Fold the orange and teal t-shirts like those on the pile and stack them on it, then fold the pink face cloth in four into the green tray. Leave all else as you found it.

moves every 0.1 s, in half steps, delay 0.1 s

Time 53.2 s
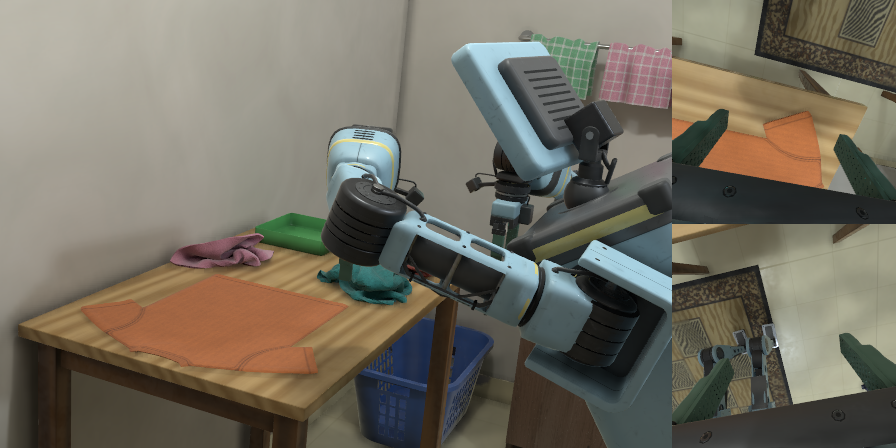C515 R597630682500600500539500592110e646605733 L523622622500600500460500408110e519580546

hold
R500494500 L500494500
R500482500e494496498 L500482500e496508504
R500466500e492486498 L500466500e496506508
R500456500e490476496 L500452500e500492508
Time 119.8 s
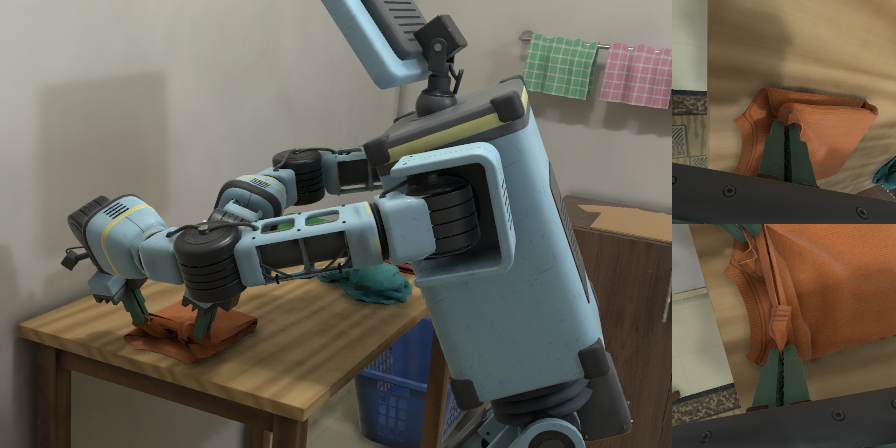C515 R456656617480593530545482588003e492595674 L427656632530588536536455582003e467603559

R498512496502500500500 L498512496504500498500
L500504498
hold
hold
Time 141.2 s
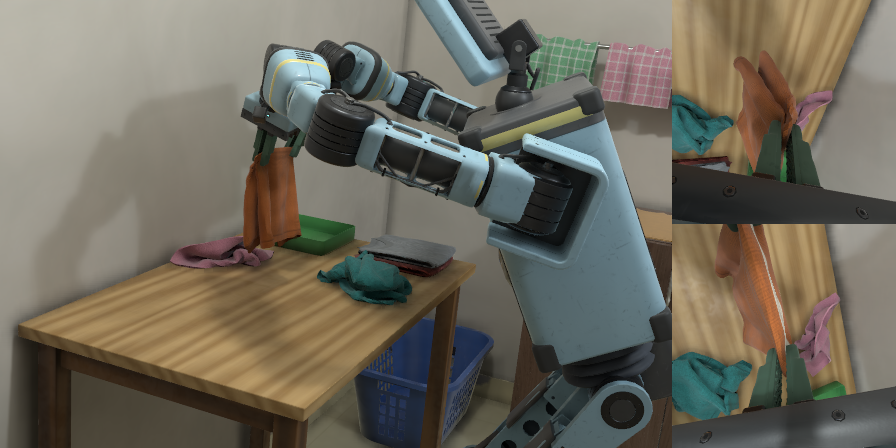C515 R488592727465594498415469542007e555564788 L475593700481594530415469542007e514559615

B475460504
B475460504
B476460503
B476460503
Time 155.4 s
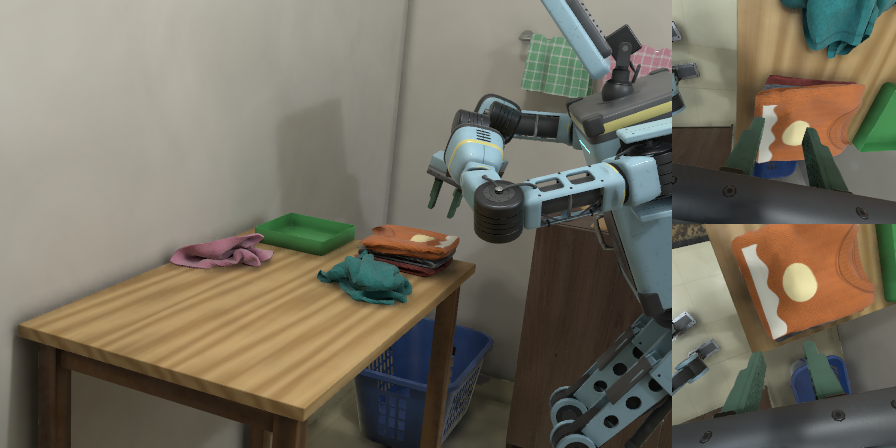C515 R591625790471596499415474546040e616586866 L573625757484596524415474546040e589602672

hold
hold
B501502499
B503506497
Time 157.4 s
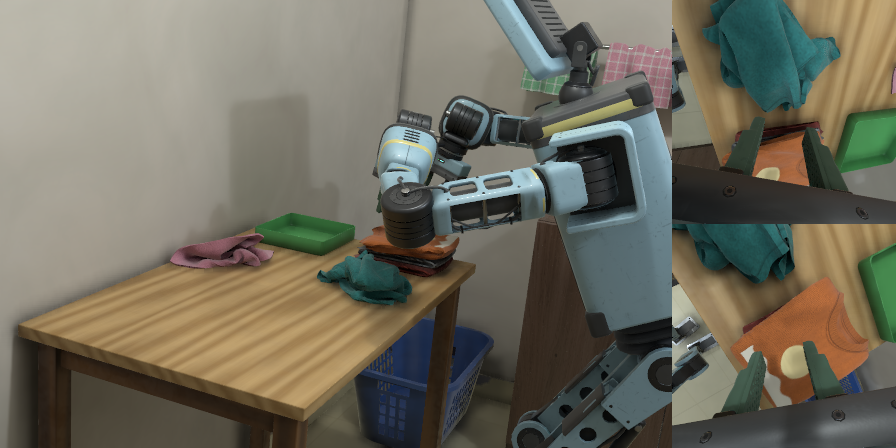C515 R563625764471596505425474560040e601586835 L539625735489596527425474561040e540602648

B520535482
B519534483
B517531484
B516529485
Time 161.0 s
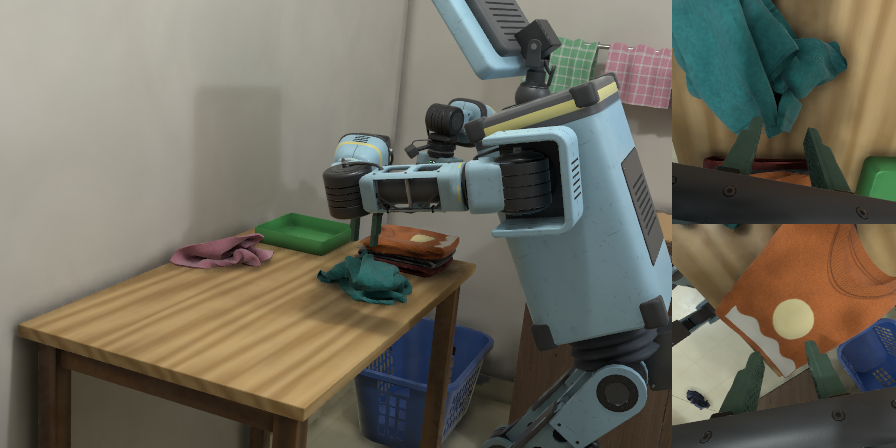C515 R572629781500600500434500575043e628586834 L530646748500600500420500560043e517598672

L498522498
L498522498
L500522498
L500520498500500500496
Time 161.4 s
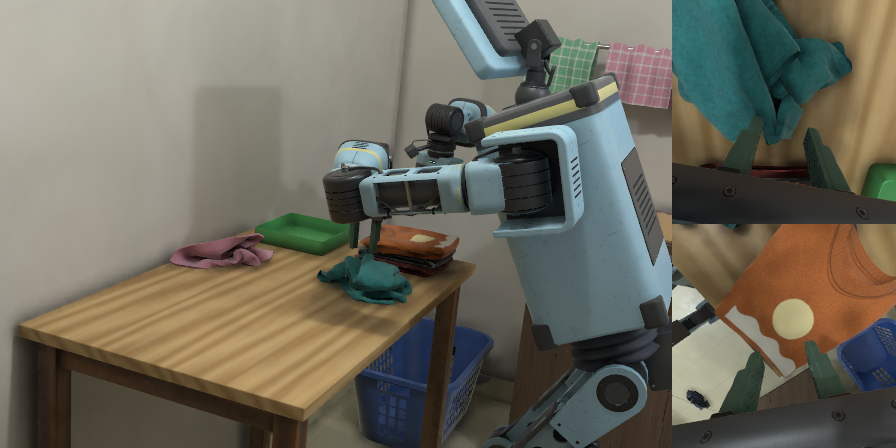C515 R571629781500600500434500575043e628586834 L530651748500600500420500560043e517600671

L496512500
L494506502500500500495
L494502504
L494500504500500500495
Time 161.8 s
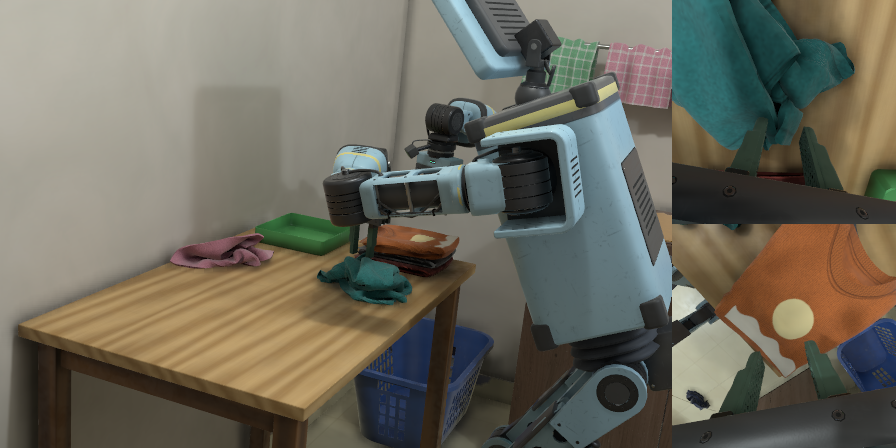C515 R571629781500600500434500575043e628586834 L529653748500600500420500560034e518601671

L494500504
L496500504502500500495
L494502504
L494502504500500500495
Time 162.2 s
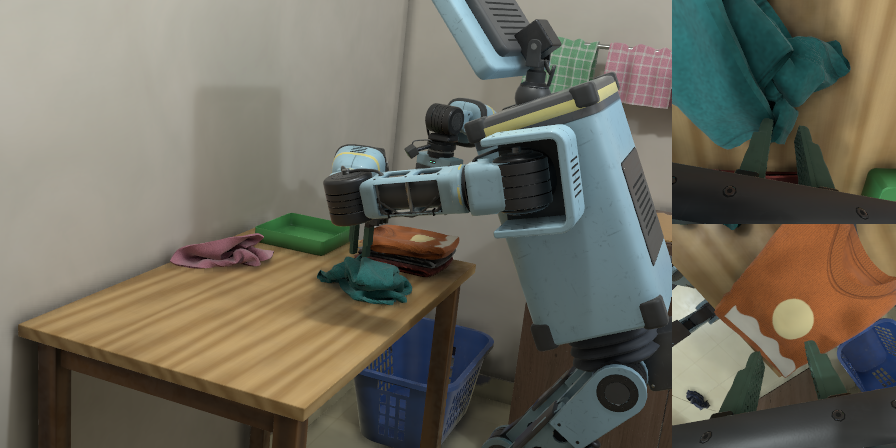C515 R571629781500600500434500575043e628586834 L528653749500600500420500560024e518601671

L496506504
L496508502500500500495
L496510502
L496510502
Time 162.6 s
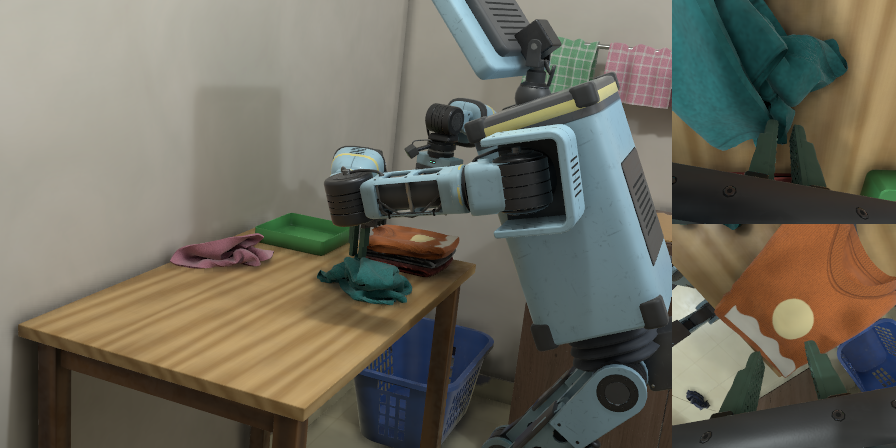C515 R571629781500600500434500575043e628586834 L527654749500600500420500560015e518601672

hold
hold
L500500500500500500496
hold
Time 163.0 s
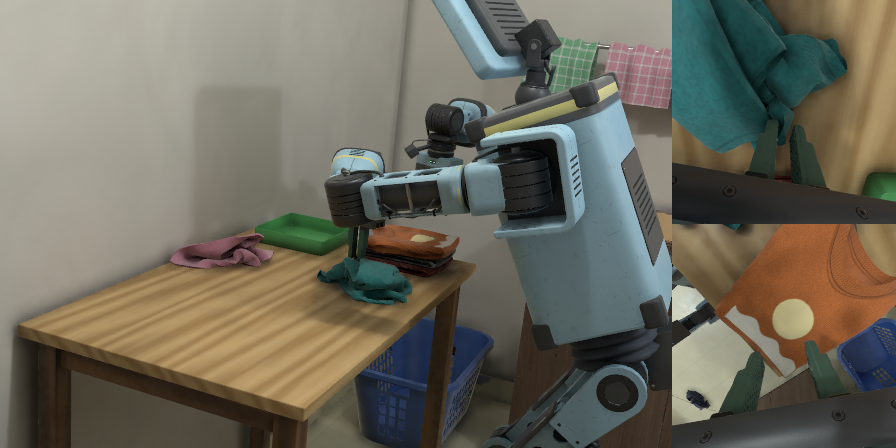C515 R571629781500600500434500575043e628586834 L527655750500600500420500560011e518602672

hold
hold
L500500500500500500497
hold
L500500500500500500504
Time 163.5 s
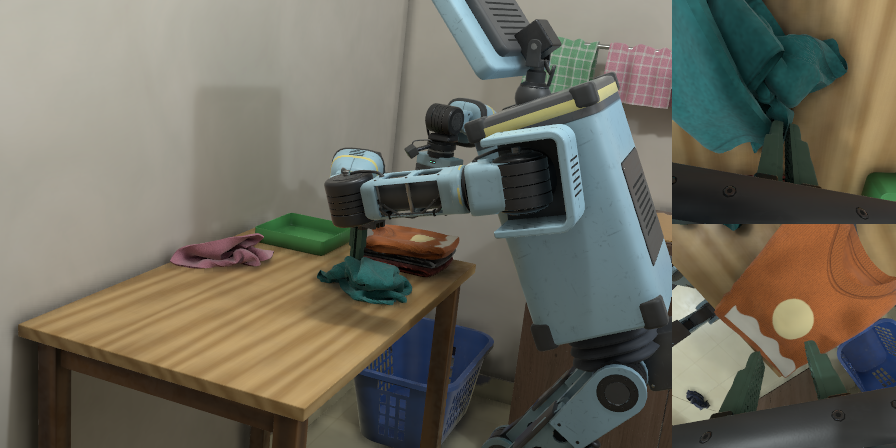C515 R571629781500600500434500575043e628586834 L527655749500600500420500560005e518602672

hold
L500500500500500500495
hold
hold
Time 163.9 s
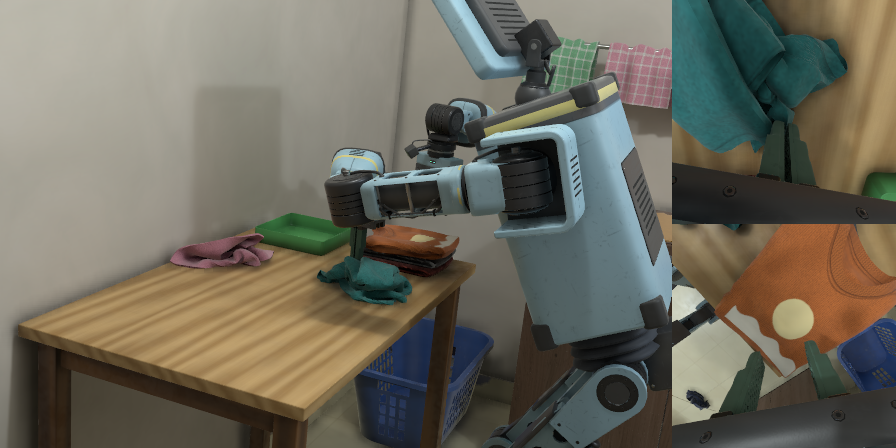C515 R571629781500600500434500575043e628586834 L527655750500600500420500560002e518602672

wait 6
L494482504500506500500
L488466506500514500500
L484458508500518500500
L486458506500520500500
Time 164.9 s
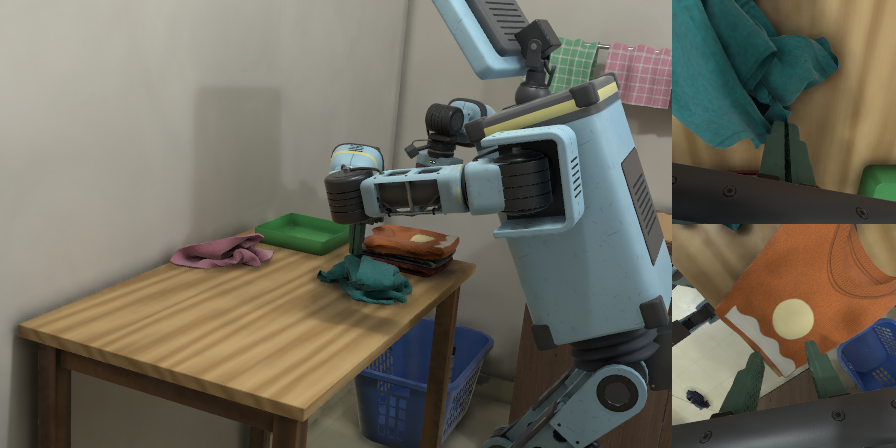C515 R571629781500600500434500575043e628586834 L525650750500600500424500565002e518598673

L486458508500520500500
L484458508500520500500
L478460506500522504500
L470462504500528506500
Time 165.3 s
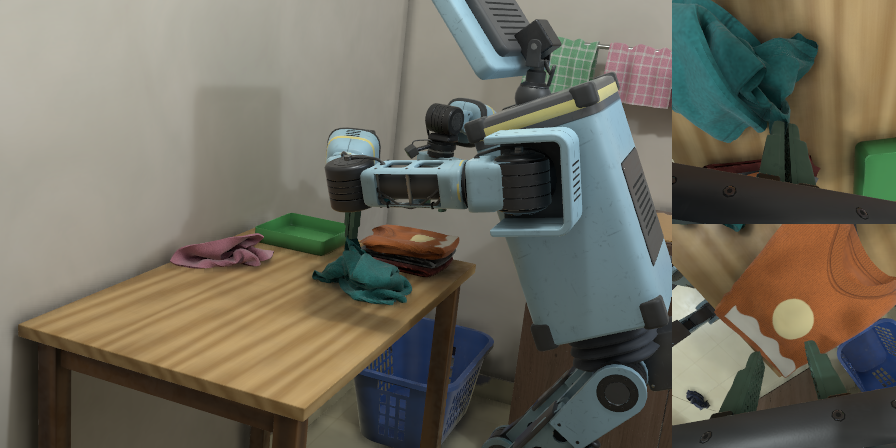C515 R571629781500600500434500575043e628586834 L521641752500600500435500576002e517592675

L466462504500530508500
L466462504500530508500
L466462504500532508500
L466462504502532508500
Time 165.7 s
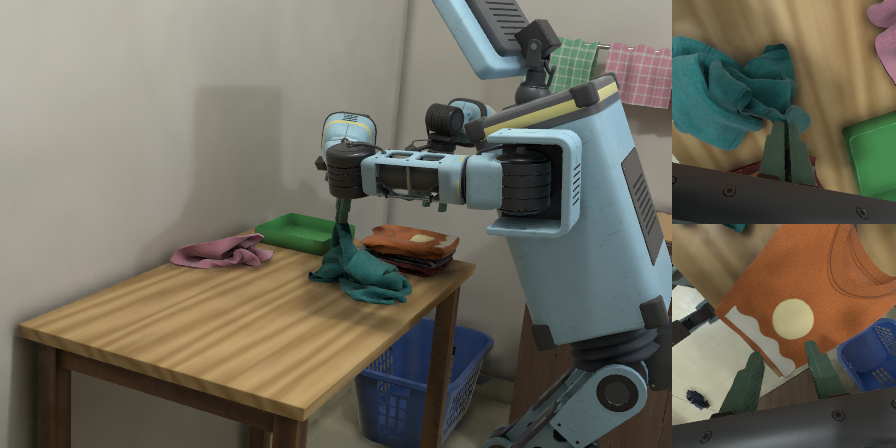C515 R571629781500600500434500575043e628586834 L514633753495600501453497588002e517586675

L466462504502530508500
L466462502500530510500
L466462504500530508500
L466462504500530508500
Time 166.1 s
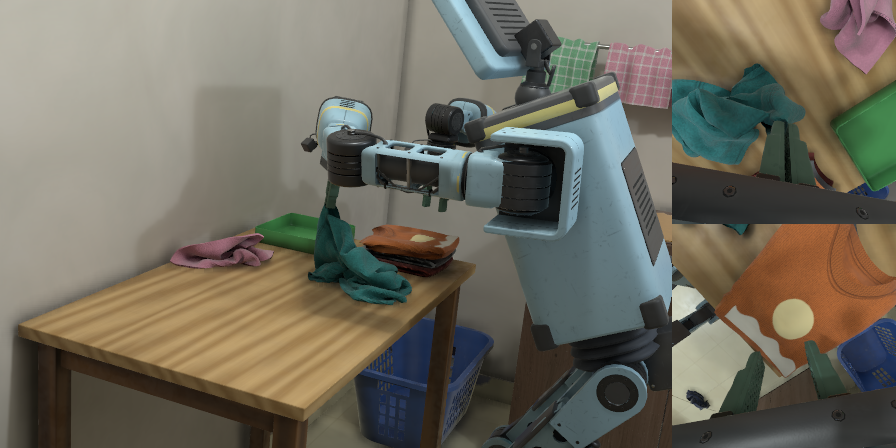C515 R571629781500600500434500575043e628586834 L507625754488599503476494597002e516580675

L468462504502530508500
L470464504502528508500
L480478504500518504500
L494492502
